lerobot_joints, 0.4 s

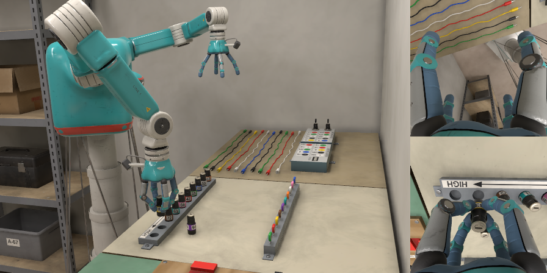R joints 14 115 -66 127 81 -36 8, 191 -527 74, -1 0 -100, 95 32 -1, 17, tips 0 -15 122, 15 0 122, 0 15 122, -15 0 122. L joints 94 41 -64 90 -80 101 -19, 458 108 342, 0 0 -100, 0 -100 0, 126, tips 0 73 123, 73 0 123, 0 -73 123, -73 0 123. Torso joints 517. Base. Camera 185 -1582 498, 12 97 -23, 99 -13 -5
{"right_j1.pos": 14.4, "right_j2.pos": 115.1, "right_j3.pos": -65.8, "right_j4.pos": 126.9, "right_j5.pos": 81.3, "right_j6.pos": -35.8, "right_j7.pos": 8.4, "right_grip.pos": 14, "right_thumb_x.pos": 0.0, "right_thumb_y.pos": -15.3, "right_thumb_z.pos": 122.1, "right_index_x.pos": 15.5, "right_index_y.pos": 0.0, "right_index_z.pos": 122.4, "right_middle_x.pos": 0.0, "right_middle_y.pos": 15.2, "right_middle_z.pos": 122.3, "right_ring_x.pos": -14.9, "right_ring_y.pos": 0.0, "right_ring_z.pos": 122.3, "left_j1.pos": 93.9, "left_j2.pos": 40.9, "left_j3.pos": -63.8, "left_j4.pos": 90.4, "left_j5.pos": -79.9, "left_j6.pos": 101.4, "left_j7.pos": -19.4, "left_grip.pos": 100, "left_thumb_x.pos": 0.0, "left_thumb_y.pos": 72.7, "left_thumb_z.pos": 123.1, "left_index_x.pos": 72.8, "left_index_y.pos": 0.0, "left_index_z.pos": 123.1, "left_middle_x.pos": 0.0, "left_middle_y.pos": -72.8, "left_middle_z.pos": 123.1, "left_ring_x.pos": -72.8, "left_ring_y.pos": 0.0, "left_ring_z.pos": 123.1, "t1.pos": 516.6, "forward.pos": 0.0, "left.pos": 0.0, "turn_left.pos": 0.0}

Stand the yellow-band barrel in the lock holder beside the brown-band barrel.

{"right_j1.pos": 13.5, "right_j2.pos": 112.0, "right_j3.pos": -66.2, "right_j4.pos": 125.2, "right_j5.pos": 77.8, "right_j6.pos": -35.7, "right_j7.pos": 10.7, "right_grip.pos": 1, "right_thumb_x.pos": 0.0, "right_thumb_y.pos": -6.2, "right_thumb_z.pos": 117.1, "right_index_x.pos": 0.5, "right_index_y.pos": 0.0, "right_index_z.pos": 115.1, "right_middle_x.pos": 0.0, "right_middle_y.pos": 1.2, "right_middle_z.pos": 115.2, "right_ring_x.pos": 0.2, "right_ring_y.pos": 0.0, "right_ring_z.pos": 114.3, "left_j1.pos": 93.9, "left_j2.pos": 40.9, "left_j3.pos": -63.8, "left_j4.pos": 90.4, "left_j5.pos": -79.9, "left_j6.pos": 101.4, "left_j7.pos": -19.4, "left_grip.pos": 100, "left_thumb_x.pos": 0.0, "left_thumb_y.pos": 72.7, "left_thumb_z.pos": 123.1, "left_index_x.pos": 72.8, "left_index_y.pos": 0.0, "left_index_z.pos": 123.1, "left_middle_x.pos": 0.0, "left_middle_y.pos": -72.8, "left_middle_z.pos": 123.1, "left_ring_x.pos": -72.8, "left_ring_y.pos": 0.0, "left_ring_z.pos": 123.1, "t1.pos": 516.6, "forward.pos": 0.0, "left.pos": 0.0, "turn_left.pos": 0.0}
